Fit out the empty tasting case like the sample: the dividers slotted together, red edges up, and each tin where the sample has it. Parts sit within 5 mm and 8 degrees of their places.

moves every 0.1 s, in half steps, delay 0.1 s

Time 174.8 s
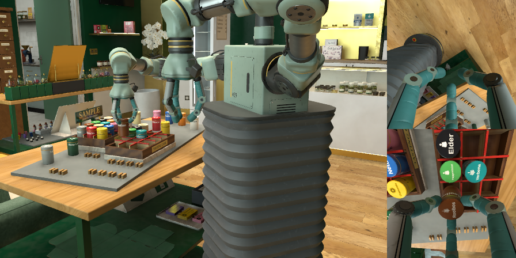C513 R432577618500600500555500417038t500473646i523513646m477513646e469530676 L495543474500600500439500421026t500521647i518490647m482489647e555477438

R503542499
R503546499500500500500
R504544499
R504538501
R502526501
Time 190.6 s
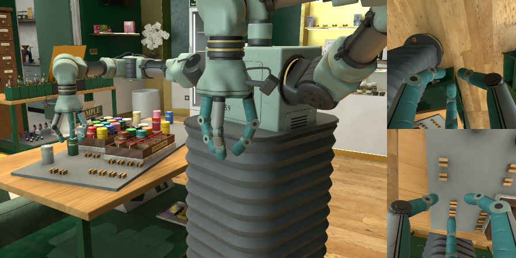C513 R393580569501600499572500569052t500466647i529517647m471517647e445525616 L515543404500600500468500405026t500521647i518490647m482489647e583477389

R386506596501498503500
R393524588
R404538579
R429544557
R454536540
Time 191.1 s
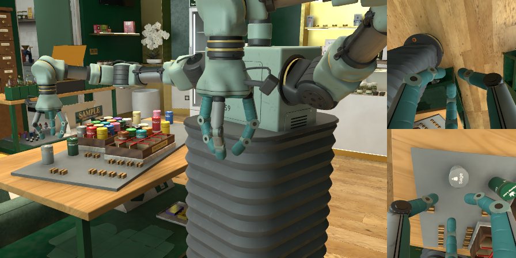C513 R369583588500600499572500569052t500466647i529517647m471517647e437532607 L515543404500600500468500405026t500521647i518490647m482489647e583477389

R477520520
hold
R500500500502500501500
hold
hold
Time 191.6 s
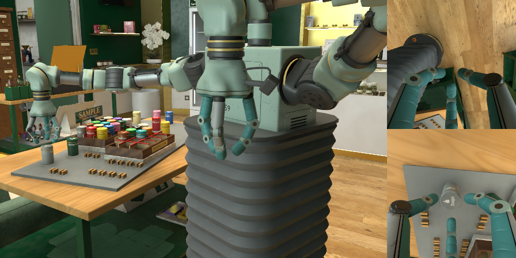C513 R363589593500600500572500570052t500466647i529517647m471517647e433535600 L515543404500600500468500405026t500521647i518490647m482489647e584477389

hold
R505504497
R506514495
R505524497
R503528497
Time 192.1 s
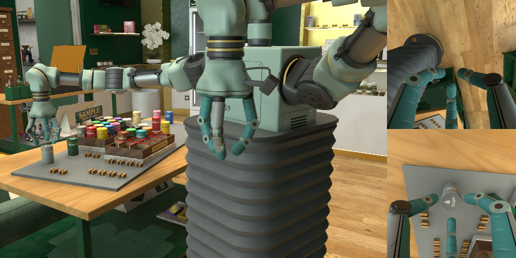C513 R363590593500600500572500570052t500466647i529517647m471517647e433535600 L515543404500600500468500405026t500521647i518490647m482489647e584477389

R503528499
R504524499
R504516499
R504506499
hold
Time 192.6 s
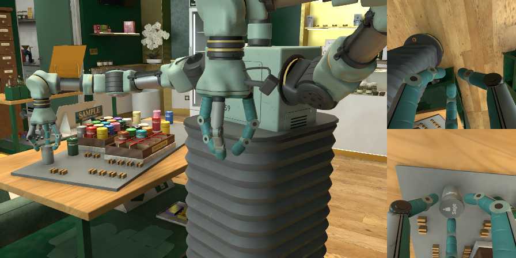C513 R363596593500600500572500570052t500466647i529517647m471517647e433538599 L515543404500600500468500405026t500521647i518490647m482489647e583477389

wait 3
R504496499
hold
hold
Rt500505500i496498500m504498500
R504496499t500506500i495497500
Rt500506500m504497500
Rt500506500i495497500m504497500
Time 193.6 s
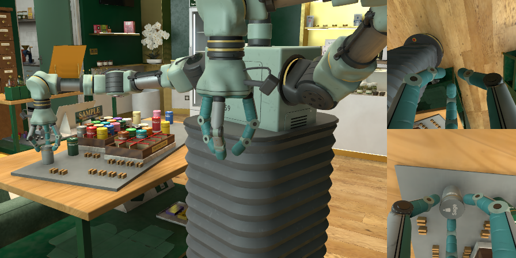C513 R363596593500600500572500570045t500470647i527515647m473516647e433538600 L515543404500600500468500405026t500521647i518490647m482489647e584477389

R504496499t500506500i495497500m504497500
Rt500502499i498499499m502499499
Rt500507497i491495496m509495496
Rt500513494i484490492m516491493
R504494499t500516493i480488490m520489491
R508480500500504500500m519489491
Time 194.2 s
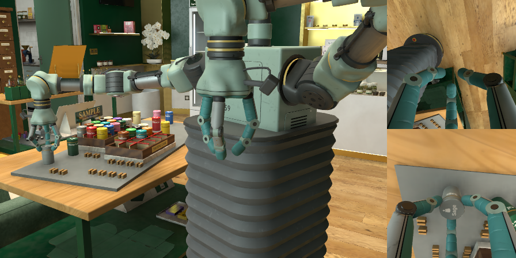C513 R363596593500600500572500570038t500474647i524514647m476514646e433538600 L515543404500600500468500405026t500521647i518490647m482489647e584477389

R516462501500510500500
R537432508499526502500
R562406511499544502500
R591390518500564500500
R610388522500580500500
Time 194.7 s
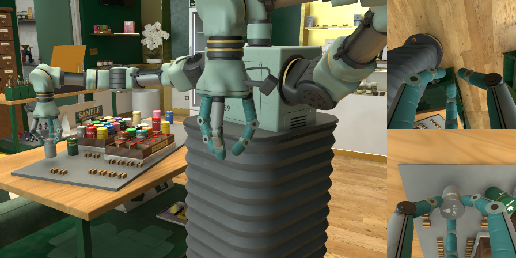C513 R367588594499600500580500560037t500474646i524514646m476514646e437533606 L514543404500600500468500405026t500521647i518490647m482489647e584477389

R622406524498590499500
R627428523498594499500
R635458524498598499500e606396569
R639478525498604499500e612422563
R644494529498608499500e618446558
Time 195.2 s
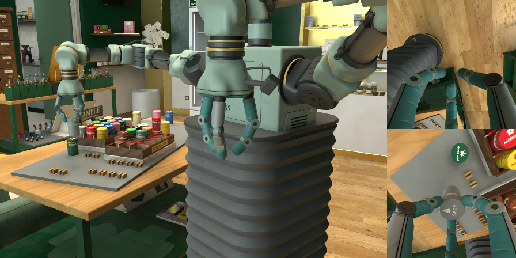C513 R391570599499600501600501503037t500474646i524514646m476514646e456511625 L515543404500600500468500405026t500521647i518490647m482489647e583477389

R644498529496608499500e620464552
R634500528496600499500
R619498523498590499500
R591500516499570497500
R563504512501548498500
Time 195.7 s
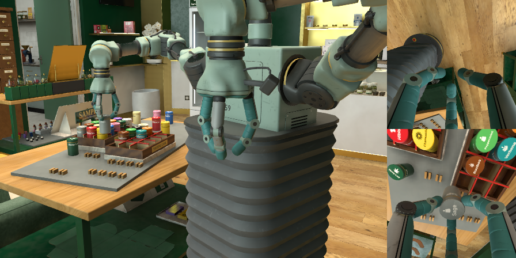C513 R419569605499600500576501435037t500474646i524514646m476514646e482502637 L515543404500600500468500405026t500521647i518490647m482489647e583477389

R536504505501528498500
hold
hold
R504498501
hold
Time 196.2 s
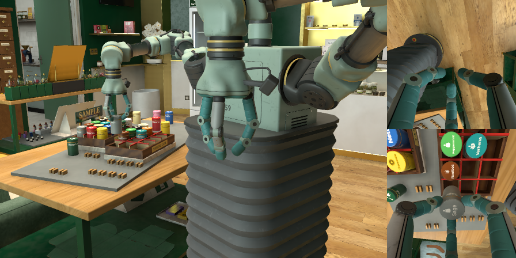C513 R427570606500600500559500419037t500474646i524514646m476514646e489502638 L514543404500600500468500405026t500521647i518490647m482489647e583477389

R504498501
R502510501
R502528501
R502544501
R502548501
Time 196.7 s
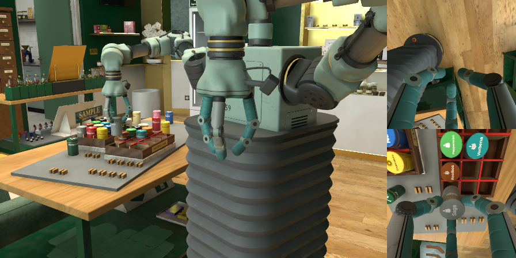C513 R427573606500600500559500419037t500474646i524514646m476514646e488502639 L515543404500600500468500405026t500521647i518490647m482489647e583477389

R502544501e492524504
R502540501
R503540499
R504544499
R503542499
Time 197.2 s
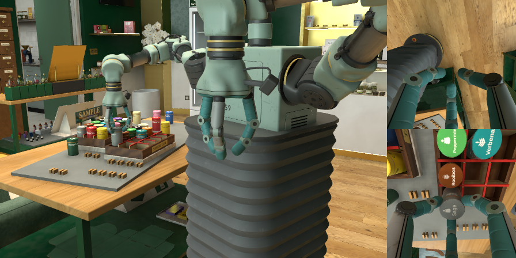C513 R427582607500600500559500419037t500474646i524514646m476514646e487506639 L515543404500600500468500405026t500521647i518490647m482489647e583477389

R503536499
R502522501
R504510501
hold
hold
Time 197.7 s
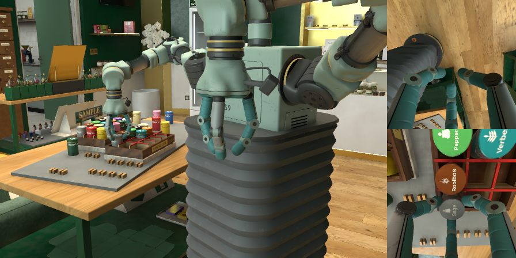C513 R427590607500600500559500420037t500474646i524514646m476514646e485509639 L515543404500600500468500405026t500521647i518490647m482489647e583477389

hold
Rt500512495i483490492m516492493
R502496501t500505498i493496497m507496497
R502494501t500499500i501500500m499500500
R503490499t500498500i502501500m499501500
R504480499t500497500i502501500m498501500
R504466499t500497500i503502500m497502500
R493456502t500495500i504502500m496502500
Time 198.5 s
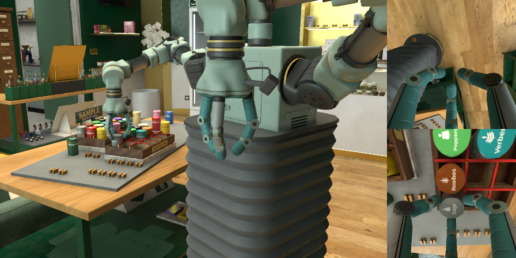C513 R427589606500600500559500420043t500471646i526515647m474515646e485508639 L515543404500600500468500405026t500521647i518490647m482489647e583477389

R477454507500504500500i503502500m497502500
R443468515500508500500
R410482526500514500500e433516481
R378494535500518500500e412532474
R360498540499520502500
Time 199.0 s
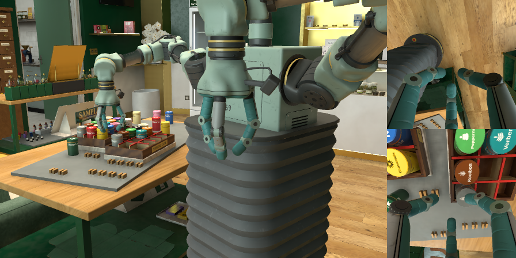C513 R417581609500600500555500417052t500466646i529517647m471517646e481507637 L515543404500600500468500405026t500521647i518490647m482489647e583477389

R350498543499522502500
R350500543501522503500
R368514538502520501500
R394528530502516501500
R431538520502512501500
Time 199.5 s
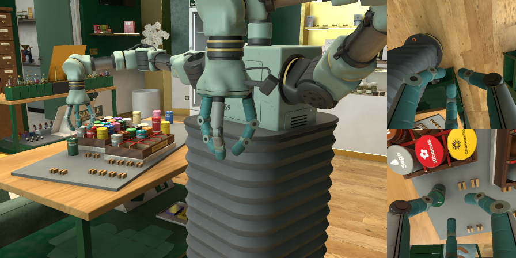C513 R386583617501600499542499409052t500466646i530517647m471517646e458516627 L514543404500600500468500405026t500521647i518490647m482489647e583477389

R461534511
R486522506
hold
hold
hold
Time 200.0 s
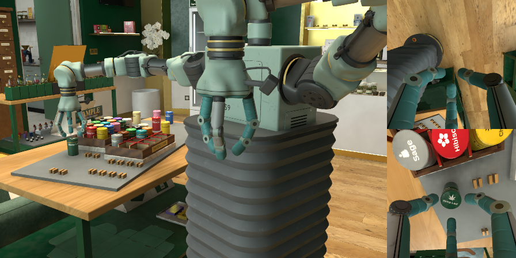C513 R379589619500600500538500408052t500466646i530517647m471517646e449522620 L515543404500600500468500405026t500521647i518490647m482489647e583477389

hold
R502506501499502502500
R502516501499506502500
R502526501
R503528499500504500500
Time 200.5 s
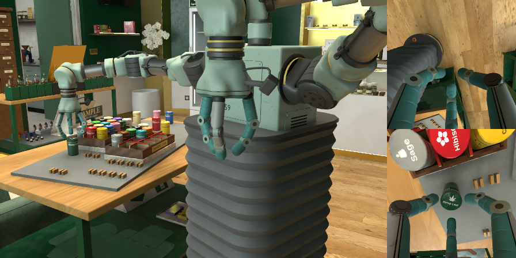C513 R378591619500600500537500407052t500466646i530517647m471517646e449522620 L515543404500600500468500405026t500521647i518490647m482489647e583477389

R503528499
R504524499
R504516499
hold
hold
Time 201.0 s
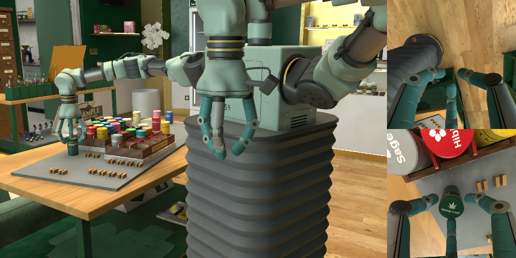C513 R378596619500600500536500407052t500466646i530517647m471517646e448523619 L515543404500600500468500405026t500521647i518490647m482489647e583477389

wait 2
Rt500505500i496497500m504498500
hold
Rt500505500i496497500
Rt500505500i496498500m504498500
Rt500505500i496498500m504498500
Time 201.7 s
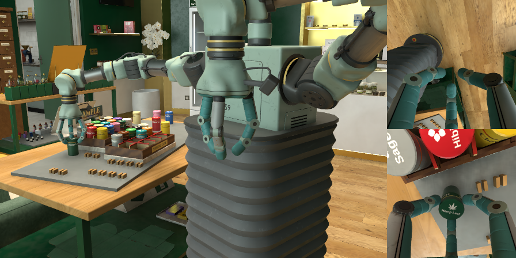C513 R379596619500600500536500407043t500471646i526515647m474515646e448523619 L515543404500600500468500405026t500521647i518490647m482489647e583477389

Rt500501500i499500500m500499500
Rt500505498i492495497m507496497
Rt500511495i485491493m514491494
Rt500515493i480488490m519489491
Ri481489491
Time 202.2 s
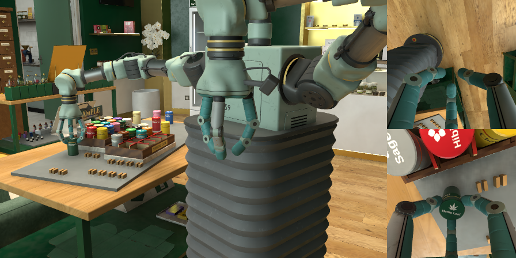C513 R379596619500600500536500407038t500474646i524514646m476514646e448523619 L515543404500600500468500405026t500521647i518490647m482489647e583477389

R503488499
R503474499t500514495
R506446500500498500500
R515416500500494500500
R533390502500480500500
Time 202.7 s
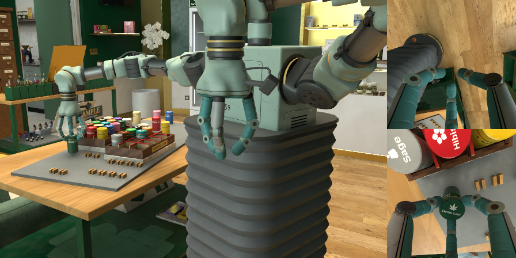C513 R379592619500600500536500407038t500474646i523514646m476514646e448523620 L515543404500600500468500405026t500521647i518490647m482489647e583477389

R559376506500462500500
R591384512500438500500e584444554
R621404515500418500500e610436562
R643436518500404500500e629442564
R654464517498396499500
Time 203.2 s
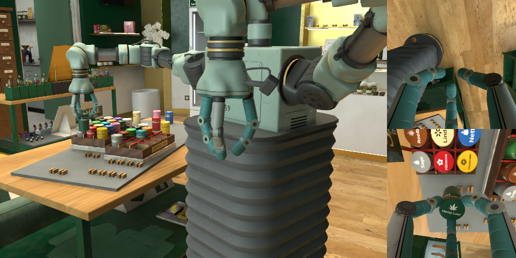C513 R394570622500600501568501426037t500474646i523514646m476514646e462513629 L515543404500600500468500405026t500521647i518490647m482489647e584477389

R656486518498394499500
R656496518499394497500
R656498518499394497500e643468526
R658498518501392498500
R658498518498392499500
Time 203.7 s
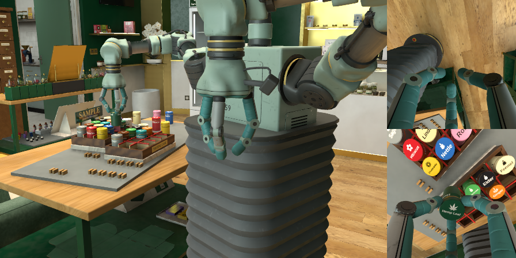C513 R426567626500600500600500494037t500474646i523514646m476514646e492502639 L515543404500600500468500405026t500521647i518490647m482489647e583477389

R658498518500392500500
R638498516498406499500
R601498511500430500500e595484486
R567500506501452498500e562496490
R549500505501464498500e547550504
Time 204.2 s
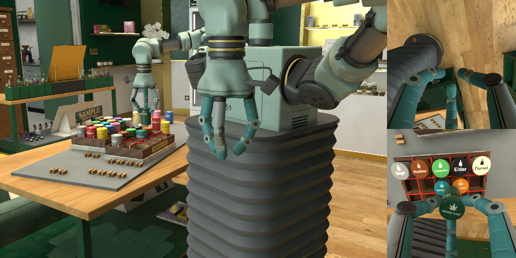C513 R454567630499600500582501557037t500474646i523514646m476514646e522496639 L515543404500600500468500405026t500521647i518490647m482489647e583477389

R544502507501468498500e543616516
R543502509500470500500e538678520
R541508509500474500500i482488491m519491491e519696512 Le500500500
R539514508501478498500e496690501
R529516503500484500500e482652492
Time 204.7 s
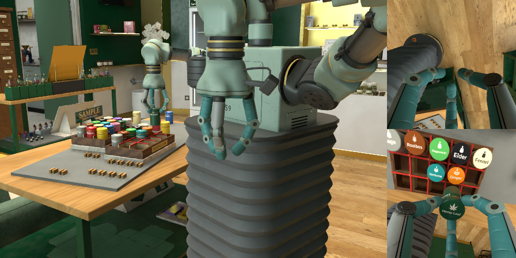C513 R463569631500600500567500574037t500474646i524513646m477514646e531520641 L515543404500600500468500405026t500521647i518490647m482489647e583477389

R513510498498490499500e485594493
Rm517490492e489540496
R503498499
hold
hold
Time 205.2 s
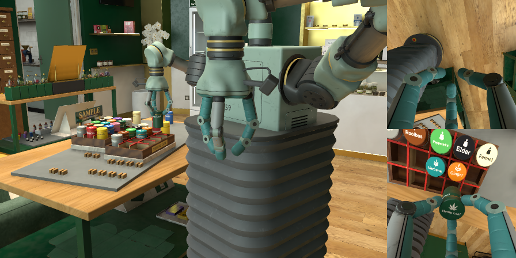C513 R465571631500600499562501578037t500474646i524513646m477514645e529540640 L515543404500600500468500405026t500521647i518490647m482489647e583477389

R503516499502500501500e491536495
R497530497e484556491
R495530496
hold
hold
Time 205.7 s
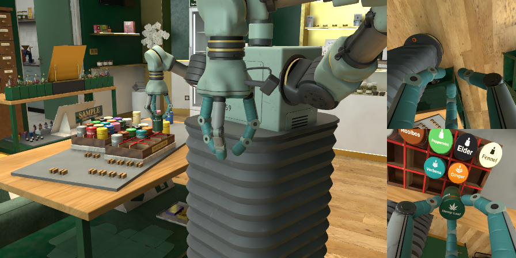C513 R465575631500600500562500578037t500474646i524513646m477514645e527547639 L515543404500600500468500405026t500521647i518490647m482489647e583477389

R503498499
hold
R503498499499500502500
Rt500514494i481490491
hold
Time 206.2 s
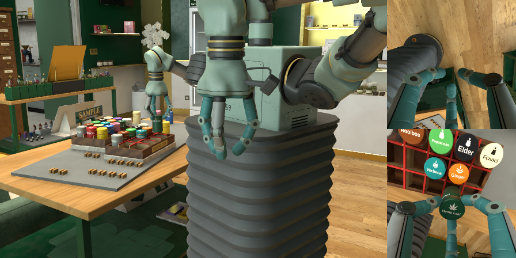C513 R465575630499600500562500578037t500474646i524513646m477514645e527547639 L515543404500600500468500405026t500521647i518490647m482489647e583477389

hold
R502496501
R504494501
R504490501
R502488501
R502486501e501482504
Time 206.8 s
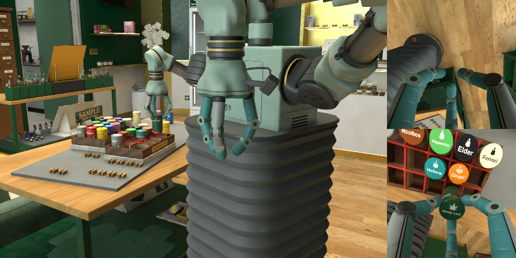C513 R465575631499600500562501578037t500474646i524513646m477514645e527547639 L515543404500600500468500405026t500521647i518490647m482489647e583477389

R502488501e503480505
R502490501e507482504
R503492499e503486503
hold
hold
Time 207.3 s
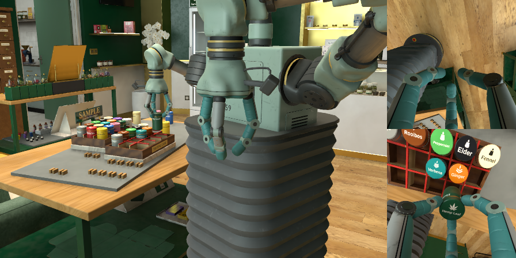C513 R464573631499600500562500578037t500474646i524513646m477514645e528544639 L515543404500600500468500405026t500521647i518490647m482489647e583477389

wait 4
R501498503
hold
hold
R502498501
hold
hold
R504510501e495526494
R504514501m517490493e492530493
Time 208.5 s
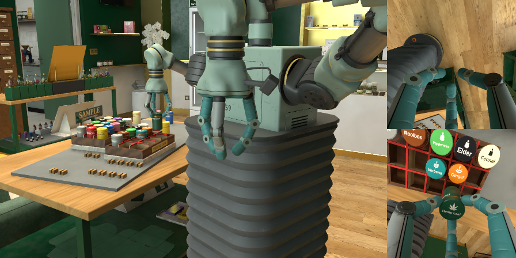C513 R464573631499600500562501578037t500474646i524513646m477514645e528543639 L515543404500600500468500405026t500521647i518490647m482489647e583477389

hold
hold
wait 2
R503496499
R503494499
R503490499
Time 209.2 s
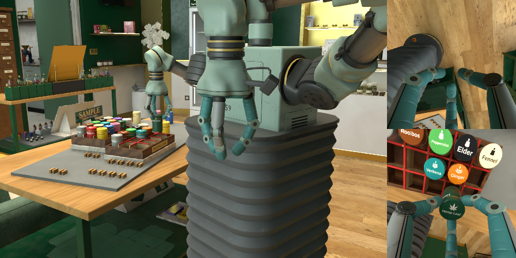C513 R465575631499600500562500578037t500474646i524514646m476514646e527547639 L515543404500600500468500405026t500521647i518490647m482489647e583477389

R504488501
R504486501e505484504
R502488501e507482504
R502488501e507482504
Re503486503
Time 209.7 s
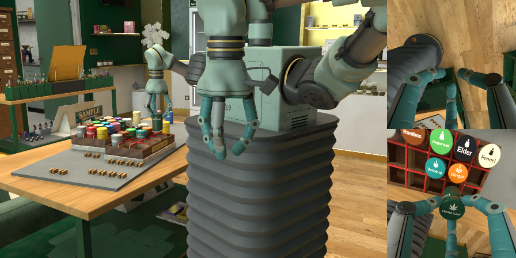C513 R465573631499600500562500578037t500475646i524514646m476514646e528545639 L515543404500600500468500405026t500521647i518490647m482489647e583477389

hold
hold
hold
hold
R499498496 B499500499
R496498492 B498499498
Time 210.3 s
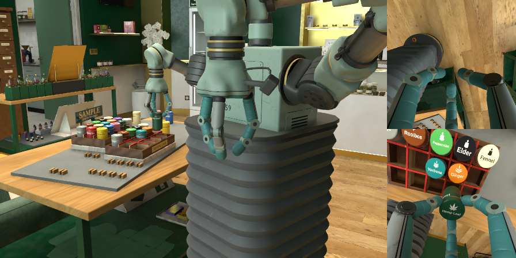C513 R465572631499600500562501578037t500474646i524514646m476514646e528543640 L515543404500600500468500405026t500521647i518490647m482489647e583477389

R492498485500498500500 B496498496
R487498481 B494497495
R481498475500496500500 B491497493
R476498469 B490496492
R473498464500496500500 B489496491
